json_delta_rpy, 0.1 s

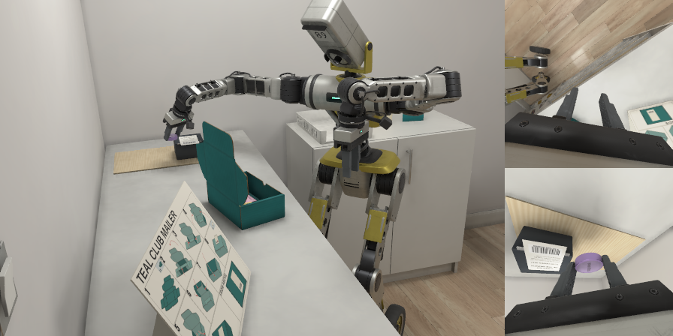R 238 -671 934, -9 -53 -84, 98 -18 1, 48. L 527 194 1037, 0 0 -100, 100 -6 0, 40. Base. Camera 1691 635 1534, -78 -50 -37, -52 85 -5

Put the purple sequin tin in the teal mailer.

{"right": {"position": {"x": 11.1, "y": 27.8, "z": -0.6}, "rotation": {"roll": 0.0, "pitch": 0.0, "yaw": 0.3}, "grip": 0.38}}
